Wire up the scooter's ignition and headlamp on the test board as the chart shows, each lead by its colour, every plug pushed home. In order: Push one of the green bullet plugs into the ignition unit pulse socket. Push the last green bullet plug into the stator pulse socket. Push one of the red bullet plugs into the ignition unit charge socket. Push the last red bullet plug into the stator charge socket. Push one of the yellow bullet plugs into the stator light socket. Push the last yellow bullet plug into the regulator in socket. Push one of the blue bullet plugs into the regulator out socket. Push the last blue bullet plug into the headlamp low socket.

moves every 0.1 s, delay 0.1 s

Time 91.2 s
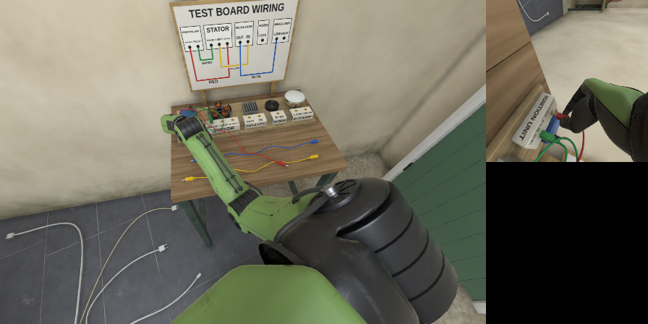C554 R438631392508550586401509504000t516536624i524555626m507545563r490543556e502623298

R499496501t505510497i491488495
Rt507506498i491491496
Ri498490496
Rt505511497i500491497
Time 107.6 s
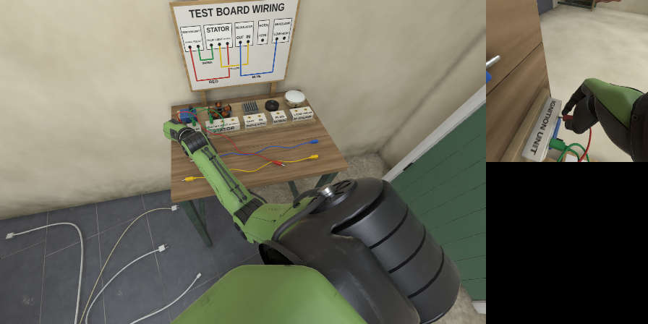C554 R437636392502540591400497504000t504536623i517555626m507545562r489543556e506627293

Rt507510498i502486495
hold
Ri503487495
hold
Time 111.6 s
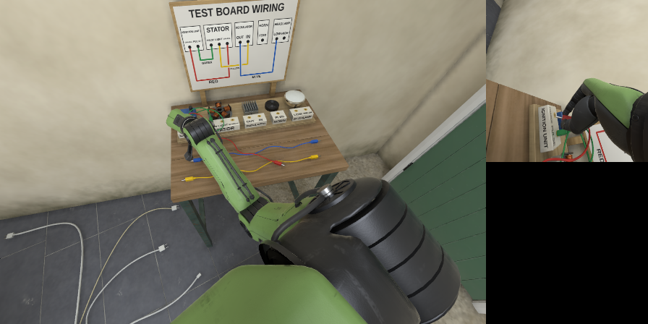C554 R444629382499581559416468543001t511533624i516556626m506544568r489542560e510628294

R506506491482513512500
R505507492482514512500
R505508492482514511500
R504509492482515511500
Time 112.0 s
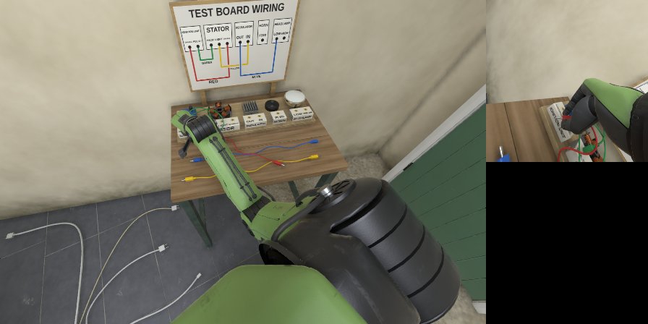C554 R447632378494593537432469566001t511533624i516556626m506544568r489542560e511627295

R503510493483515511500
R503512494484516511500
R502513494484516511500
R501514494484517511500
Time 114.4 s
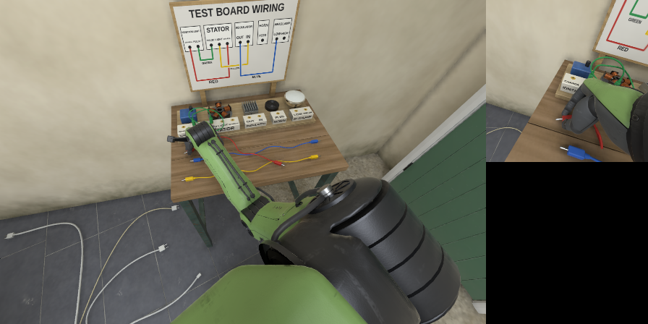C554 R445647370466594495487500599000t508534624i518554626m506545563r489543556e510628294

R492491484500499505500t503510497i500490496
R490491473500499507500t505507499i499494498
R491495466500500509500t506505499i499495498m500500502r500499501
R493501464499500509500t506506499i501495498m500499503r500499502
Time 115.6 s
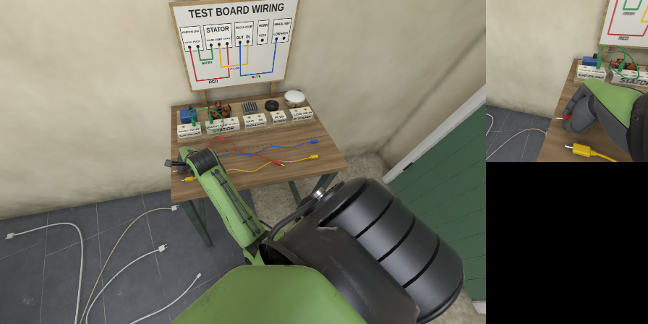C554 R439647348449586493487500599001t510535624i516556626m506544566r489542559e512634274

Rt502509498i502489496m500500498r500500499
Rt501510498i502488496r500501498
Rt501511497i502487495m500501498
Ri502486495r500501498
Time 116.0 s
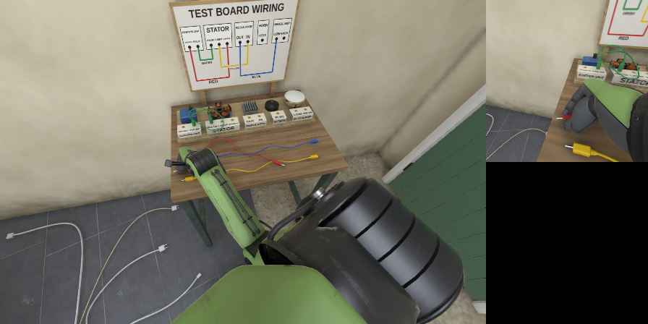C554 R439647348449586493487500599000t510535624i517555626m506544564r489543557e512634274

hold
Rt500506498i500492497
Rt500501500i499500500m500499501r500500501
Rt500498500i499502500
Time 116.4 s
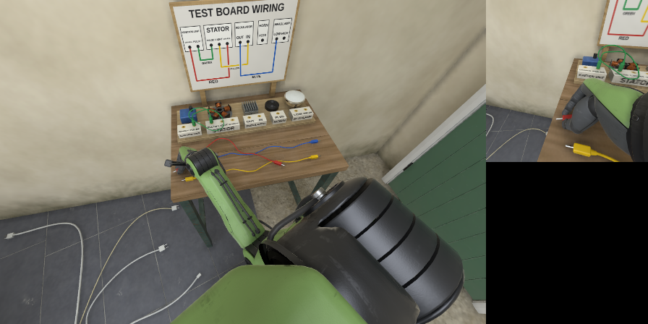C554 R439647348449586493487500599001t509535624i516557626m506545564r489543556e512634274

Rt500497500i500502500
Rt500495500i500503499
Rt501491500i500508499m500500502r500499502
Rt503484501i499514499r500498504
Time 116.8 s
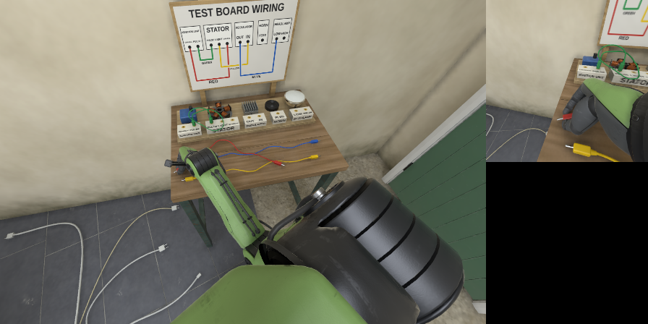C554 R439647348449586493487500599005t510533623i517561626m506544565r489543557e512634273

Rt505483501i499511500m500497504r500499505
Rt505485501i499505500m500498505r500499505
Rt504491500m500500506r501499505
Rm500502505
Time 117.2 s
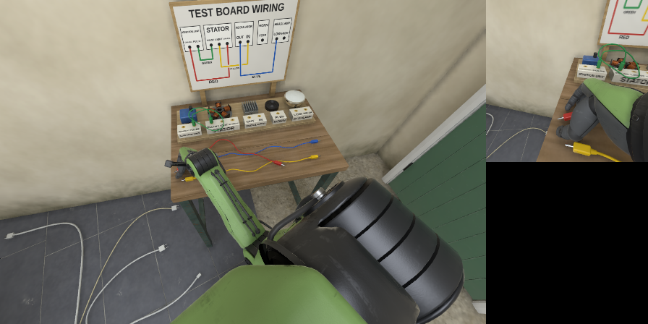C554 R440648348449586493487501599026t516515624i516571625m506542571r490541564e513634273

Rt499506500
R502500501501500500500t498508500i499499500
R506495502t498508500m500500501
R510490502502501500500
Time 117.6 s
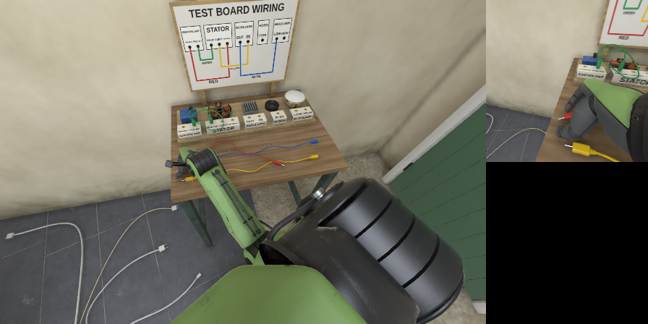C554 R441647348449586494487500599021t515521624i515570625m506544574r490541566e513634273

R511488502502501499500
R511489501502501499500
R511489501
R509491500501501500500
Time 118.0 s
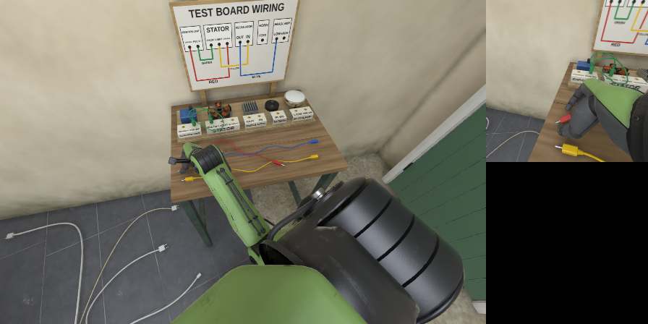C554 R445642349450587497489497599019t515523624i515570625m506543574r490541566e516635275

R505495500
R501500500500500500500
hold
hold
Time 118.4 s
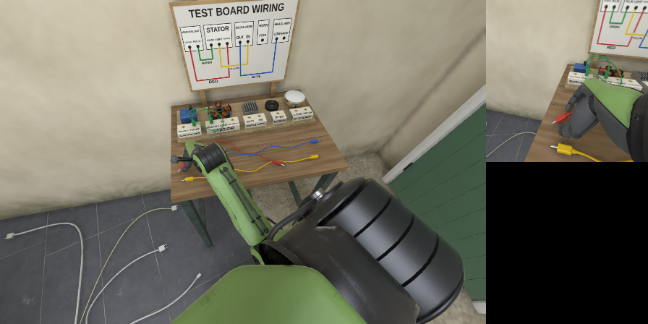C554 R447640349450587498489497599019t515523624i515570625m506543574r490541566e517635275

hold
hold
R497505505501496495500
R495510510501493490500
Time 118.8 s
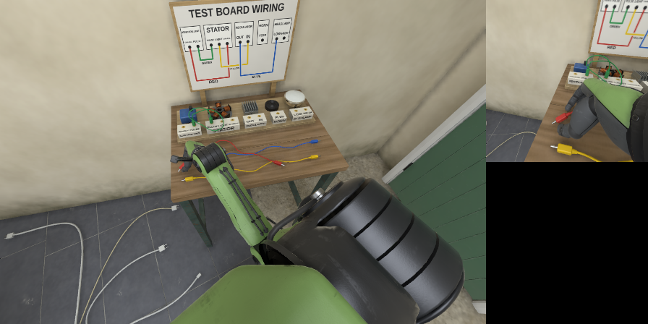C554 R446641350454589497486496599019t515523624i515570625m506543574r490541566e516635276

R493513513501490487500
R493515511501489487500
R495513508501490489500
R496511505500493492500
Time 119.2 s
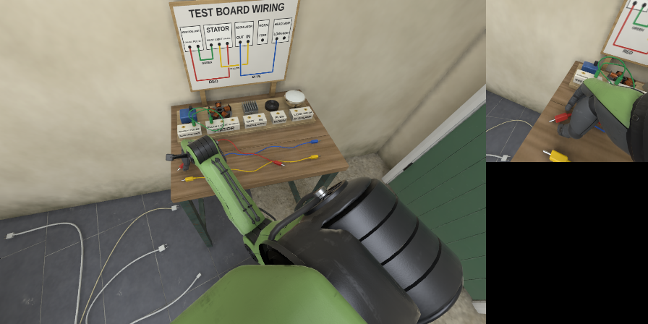C554 R445646354469595492473499596019t515523624i515570625m506543574r490541566e511632282

R495507505500496496500
R492504507
R489502509
R488502510500500501500
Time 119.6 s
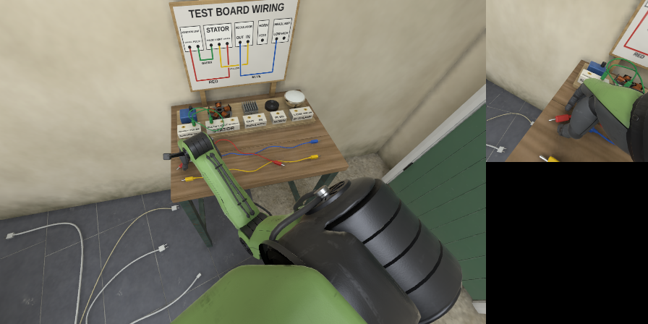C554 R442648356473596491469500595019t515523624i515570625m506543574r490541566e508631285

R488502510
R489502511
R491501512t500501500
R492501513
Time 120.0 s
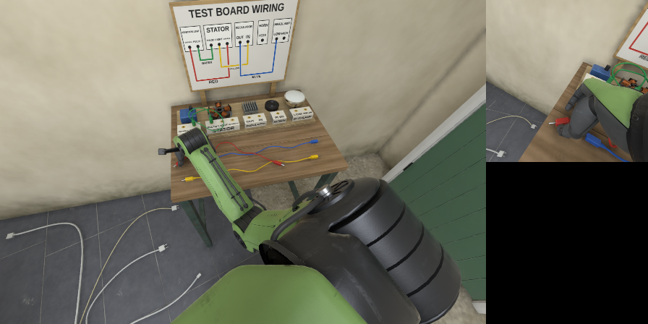C554 R437648361472596491469500595020t515522624i515570625m506543574r490541566e505628289

R494501513t500502500
R495501511500500499500t500501500
R500496505
R504490498
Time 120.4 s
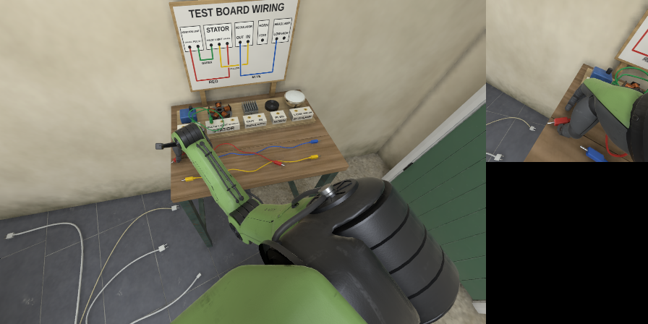C554 R435647364473596491469500595019t515523624i515570625m506543574r490541566e503626292

R508486495501500499500
R510484495
R509486497
R507490499500500499500
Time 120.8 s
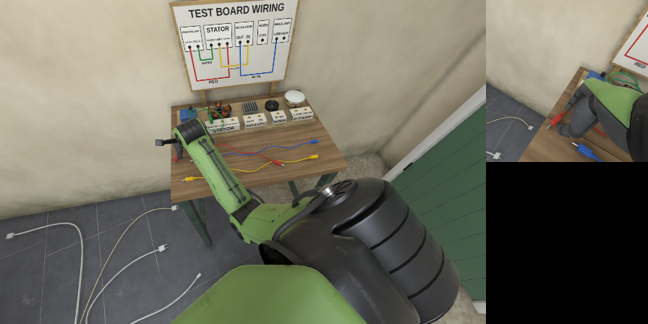C554 R439640363474596492469500595019t515523624i515570625m506543574r490541566e504627292

R504495500500500499500
R501498500
hold
hold
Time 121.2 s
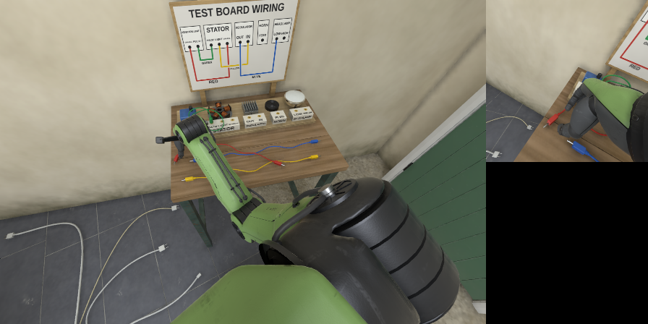C554 R440639363475596492469500595019t515523624i515570625m506543574r490541566e504627293

hold
R509493499501502499500t500501500i500498500
R521485498501504499500t500506499i501493499m500500499r500500499
R538483497502507497500t500501500i500498500m500500501r500500501
R551487496502509495500t501505499i501495499m500500499r499500500
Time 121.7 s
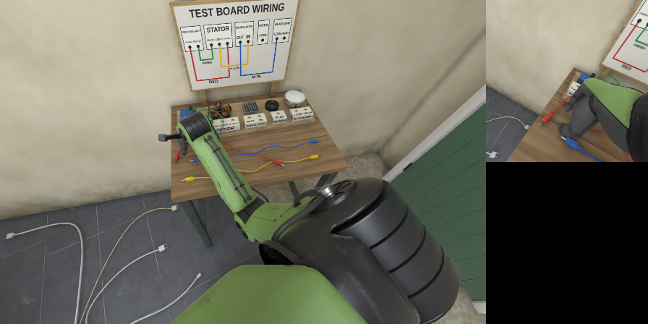C554 R451633362477597496476499597014t515526624i515567625m506543574r490541566e509628294

R560492494502511494500t500501500i499500500m500500501r500500501
R564496493502512493500t500502500i500497500
R565499494502513492500t500505499i500494499m500500498r500500498
R565501494503513491500t500500501i500499500m499500500r500499500
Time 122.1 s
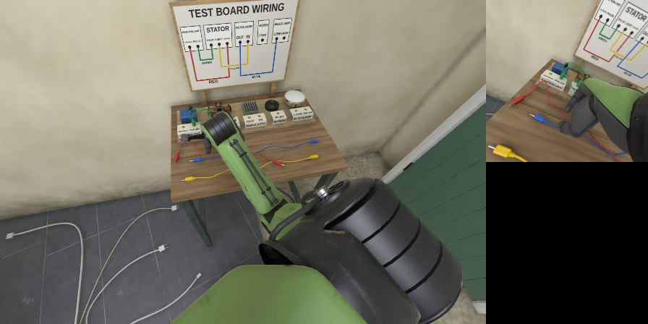C554 R478631360486599502493497600008t515530623i515562625m506543573r490541565e530630295

R564503494503513490500t500498501i500503501m500500501
R564505494503514489500r500500501
R564507494503514489500
R562508494503514488500
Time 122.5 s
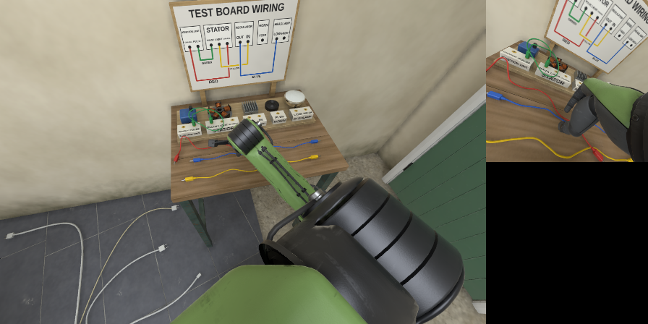C554 R502632358499600508508492599013t515527625i515566626m506543575r490540566e555624295

R556510494502513489500
R549512495502512490500
R540514496501509491500
R532514497501507492500
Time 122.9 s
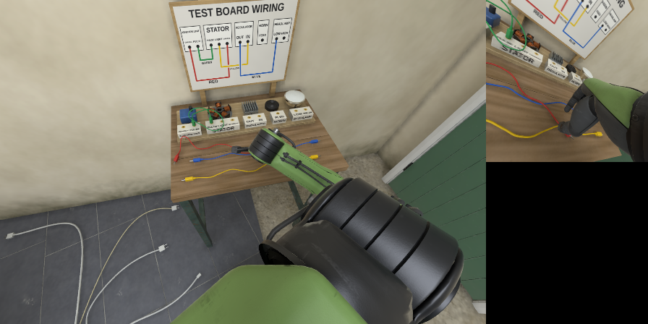C554 R524636356514598510523487596013t515527625i515567626m507543575r490540566e575614295

R520515498500504495500
R511515498500503498500
R503511498500501499500
hold
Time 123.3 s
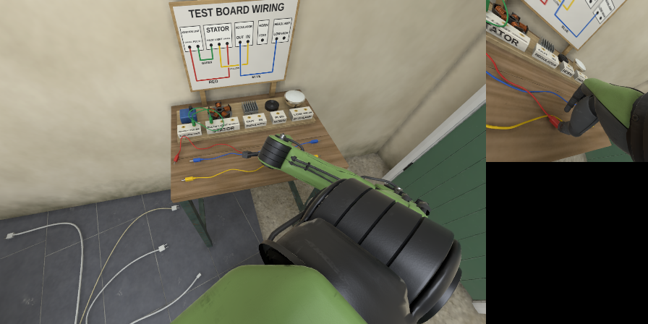C554 R531640356519598509527486595013t515527625i515567626m507543575r490540566e581609294

hold
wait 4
R495504499
R495504498500500500500
R495504498
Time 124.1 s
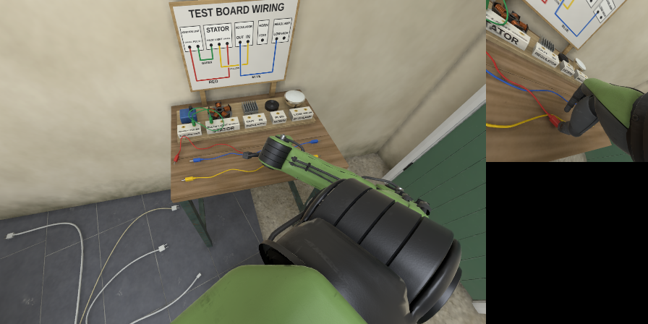C554 R531640356519598509526486596013t515527625i515567626m507543575r490540566e581610294

hold
R496504499
hold
R496505499499501500500
R497511498496503499500
R497516498493506498500
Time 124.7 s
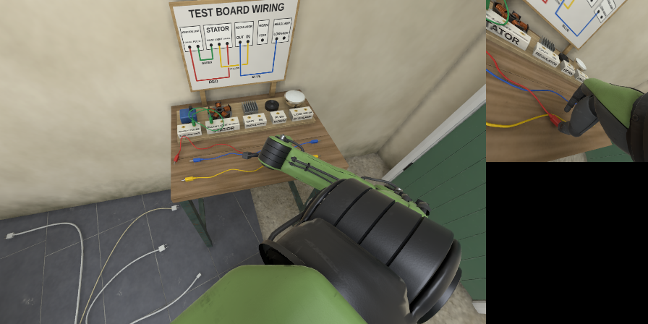C554 R531640355519598507527488595013t515527625i515567626m507543575r490540566e579611293

R496519500491507498500
R496518500491506498500
R497514500493505498500
R497510500496503499500
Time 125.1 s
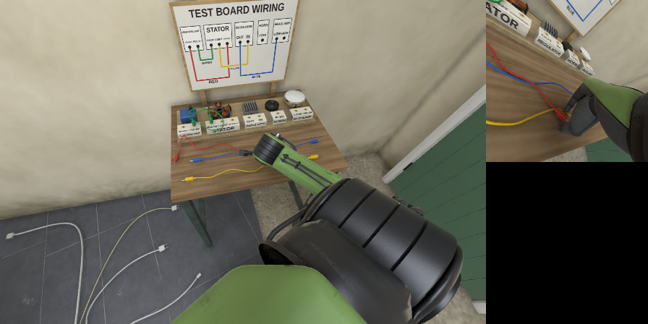C554 R531647355522597493536499593013t515527625i515566626m507543575r490540566e572617293

R497507500
hold
Ri500500499
hold
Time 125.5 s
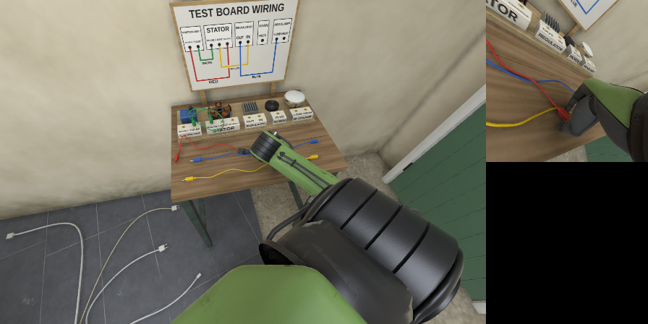C554 R531647355522597492537500593013t515527625i515566626m507543575r490540566e571618294

Rt500507500i500495500
Rt500506500i500497501
Rt500506500i500496501
Rt500505500i501493500
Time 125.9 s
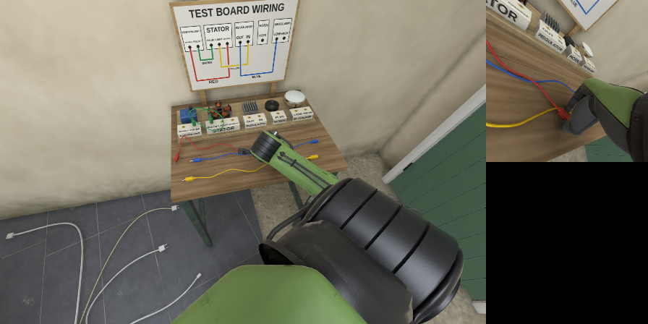C554 R531647355522597492537499593007t515533625i515565626m507543575r490540566e571618294

Rt500505500i501492500
Rt500505500i501495499
Rt500505500
Rt500505500
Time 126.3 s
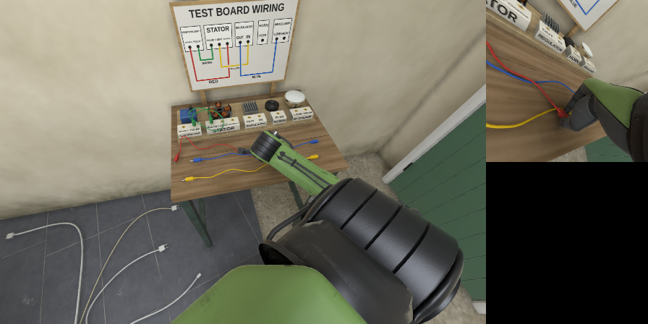C554 R531647355522597492537499593001t515537625i515564627m507543575r490540566e571617294

Rt500501499i501494498
Rt500506497i502488497m500500499r500500499
Rt501511496i503483496m500500497r500500497
Rt501513495i503481494
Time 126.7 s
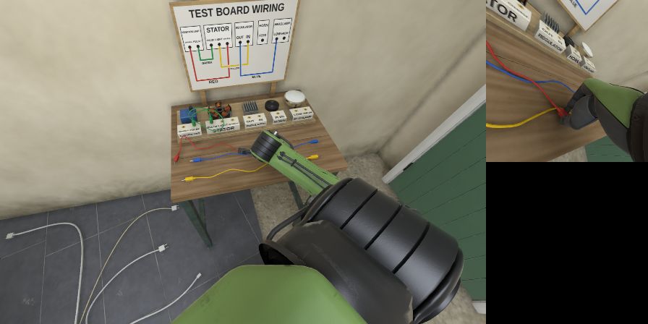C554 R531647355522597492537499593000t515540624i515563626m507543574r490540565e571617294

Ri503481494m500500497r500500497
Rm500500497r500500497
Rm500500497
Rm500500497r500500497
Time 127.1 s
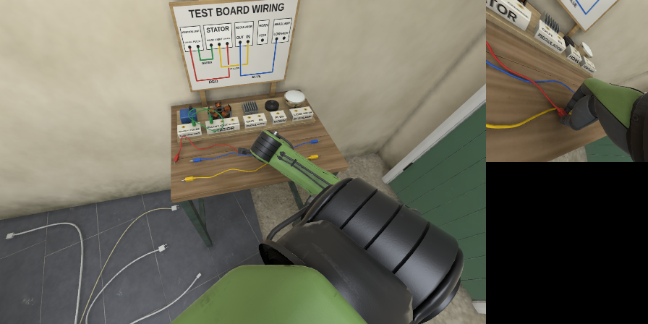C554 R531647355522597492537499593000t515541624i515562626m507544570r490540561e571617294

Rm500500497r500501497
hold
Rm500500497r500501497
R497505498
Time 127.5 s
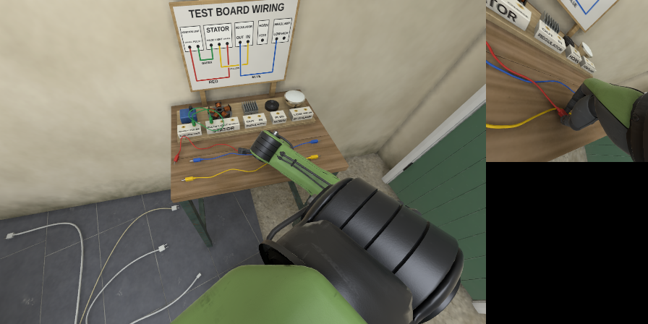C554 R531647355522597492537499593000t515541624i515562626m507544567r490542558e571617294

R498500498502497500500m500500497r500501498
R500494500506495500500
R502489502509493500500
R502488504509492500500m500501498r500501500
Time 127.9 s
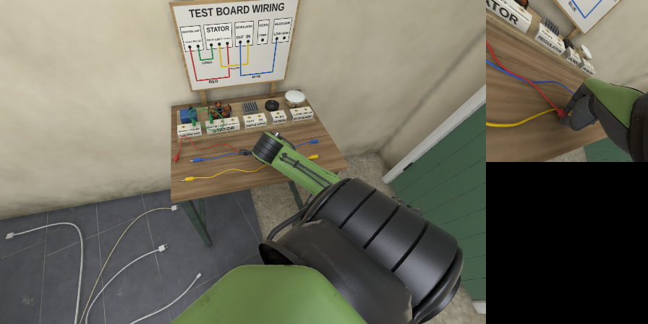C554 R532645356522597498533494594000t515539624i515561626m507544564r490542556e576614294

R499494503506495500500
R497500501
hold
hold
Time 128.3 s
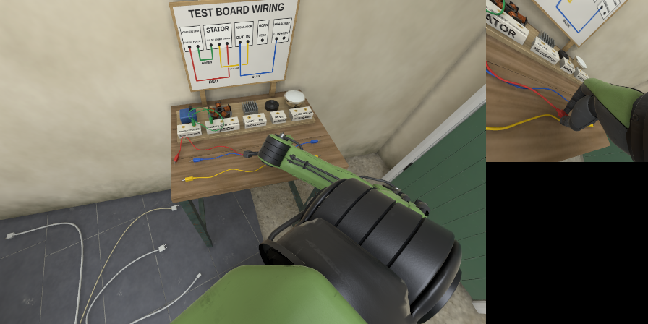C554 R533642357522597506527488595000t515539624i516561626m507545563r490543556e580610294

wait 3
R496504499
hold
hold
R496503501
R497502509500499498500t502514495i503483494
R498502520500498496500t502515495
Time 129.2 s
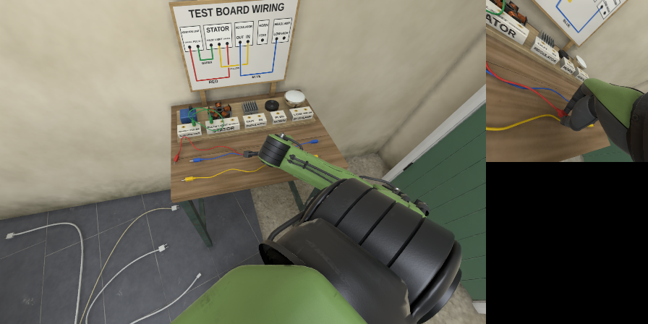C554 R533642359523597506527488596000t515539624i516561626m507545562r490543556e579610295

R500502531499498494500
R503502538498497493500
R507504540497497491500
R511506539496496491500
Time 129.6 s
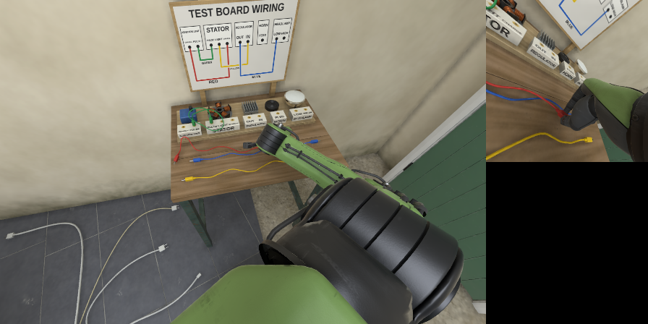C554 R535641371531595504523488597000t515539624i516561626m507545562r490543556e573611301

R517507535496496490500
R522508532496497490500
R528509528496497489500
R530510523495497489500
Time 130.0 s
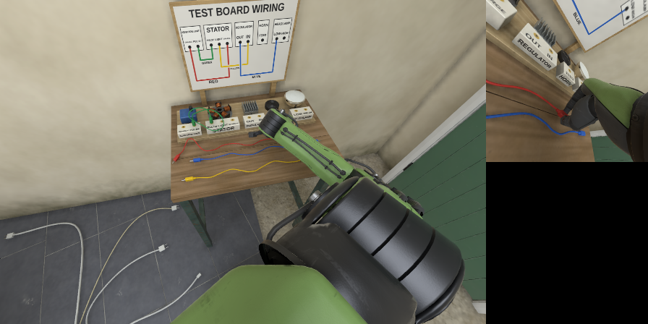C554 R546643386545589499516493598000t515539624i516561626m507545562r490543556e570609307

R529509517495498490500
R526508513496499492500
R520506509498499494500
R514506506499500496500
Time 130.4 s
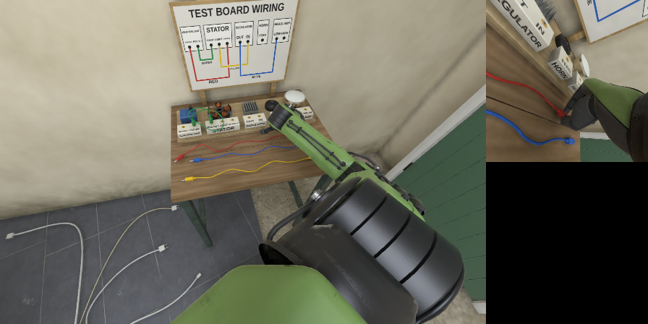C554 R557645391555584495514497599000t515539624i516561626m507545562r490543556e571607309

R506504503
R500503502500500499500
hold
hold
